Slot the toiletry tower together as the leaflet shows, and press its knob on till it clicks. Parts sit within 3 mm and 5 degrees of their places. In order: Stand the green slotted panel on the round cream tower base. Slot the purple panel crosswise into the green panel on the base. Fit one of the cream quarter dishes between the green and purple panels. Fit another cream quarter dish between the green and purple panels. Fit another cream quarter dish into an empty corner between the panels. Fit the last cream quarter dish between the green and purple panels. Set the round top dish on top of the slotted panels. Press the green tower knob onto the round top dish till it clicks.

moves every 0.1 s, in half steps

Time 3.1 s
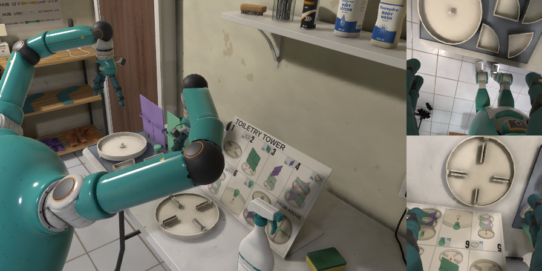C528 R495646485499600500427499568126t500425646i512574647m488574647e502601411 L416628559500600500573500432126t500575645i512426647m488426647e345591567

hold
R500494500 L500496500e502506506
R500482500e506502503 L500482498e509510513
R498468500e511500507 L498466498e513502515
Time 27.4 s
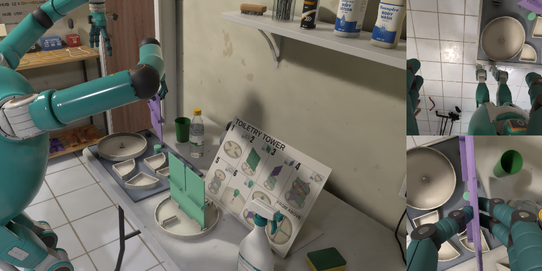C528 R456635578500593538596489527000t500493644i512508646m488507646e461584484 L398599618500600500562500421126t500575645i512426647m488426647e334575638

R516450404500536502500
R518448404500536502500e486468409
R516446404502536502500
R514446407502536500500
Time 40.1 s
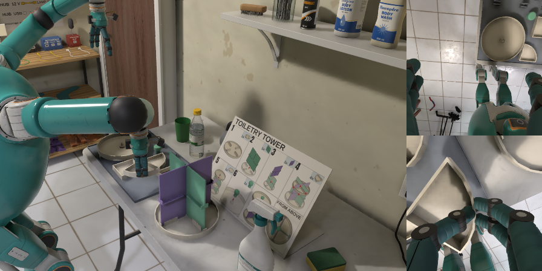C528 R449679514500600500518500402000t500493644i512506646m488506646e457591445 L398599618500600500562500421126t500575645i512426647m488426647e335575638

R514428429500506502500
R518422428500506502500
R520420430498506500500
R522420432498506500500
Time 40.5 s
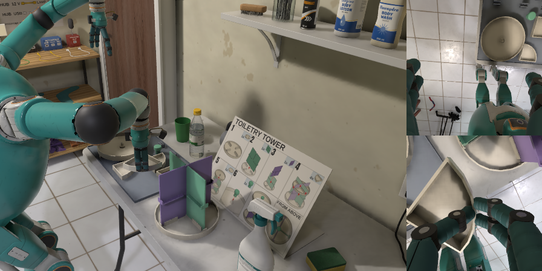C528 R454660497501600500514500401000t500493644i512506646m488506646e445587426 L398599618500600500562500421126t500575645i512426647m488426647e335575638

R528422431498508500500
R538428429498510500500
R544436424498510500500
R554450421498508500500
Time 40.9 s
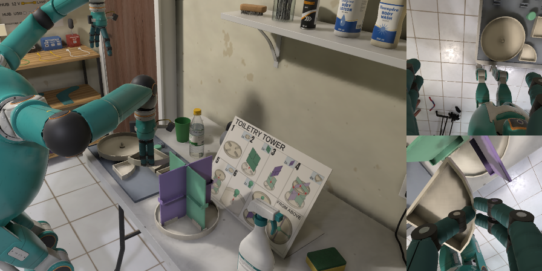C528 R461647483501600500508500400000t500493644i512506646m488506646e433587414 L398599618500600500562500421126t500575645i512426647m488426647e335575638

R562462421498510500500
R568476420496512500500
R572490420496512498500
R572510424498512498500e493502493
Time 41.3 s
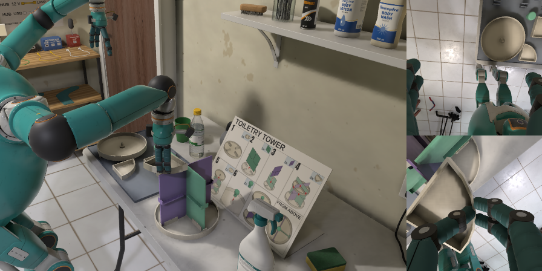C528 R478641464501600498499498400000t500493644i512506646m488506646e427588410 L398599618500600500562500421126t500575645i512426647m488426647e335575638

R569530432498514498500e502506498
R551560458496514498500
R529586486496514498500
R517582507498512496500
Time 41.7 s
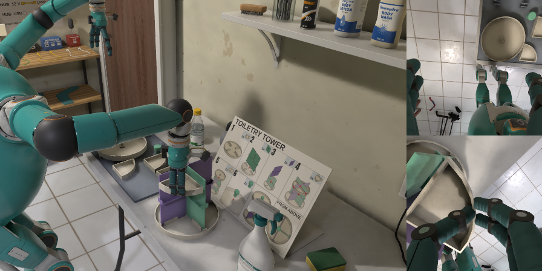C528 R487653456501600497489497401000t500493644i512506646m488506646e429588411 L398599618500600500562501421126t500575645i512426647m488426647e334575638

R509566511
R503544512500504498500
R503528508
hold
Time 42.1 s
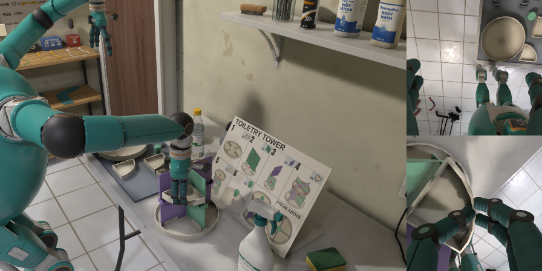C528 R488664459502600496485496401000t500493644i512506646m488506646e432588413 L398599618500600500562501421126t500575645i512426647m488426647e334575638

R500504500
hold
hold
R499508508
R495516516
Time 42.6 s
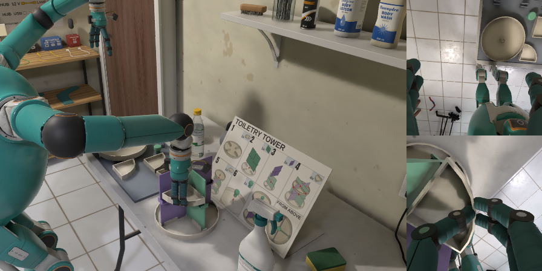C528 R488665459502600496485497401000t500493644i512506646m488506646e432588413 L398599618500600500562501421126t500575645i512426647m488426647e334575638

R494518521
R496516518
R497512514
R497508510
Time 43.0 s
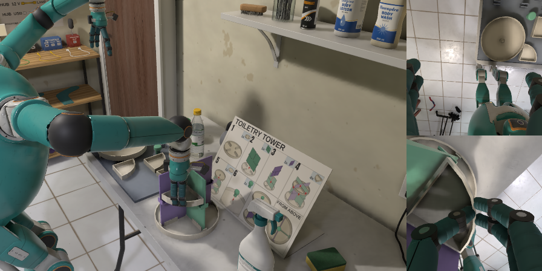C528 R487668463502600496485496401000t500493644i512506646m488506646e435588415 L398599618500600500562501421126t500575645i512426647m488426647e334575638

R499508508
R500510506
R502512504
R500514502
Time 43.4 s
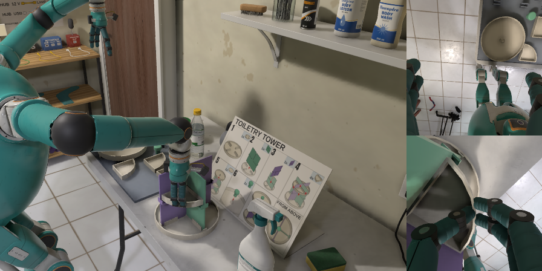C528 R487670464502600496485497401000t500493644i512506646m488506646e436588416 L398599618500600500562501421126t500575645i512426647m488426647e334575638

R500510500
R500506500
hold
hold
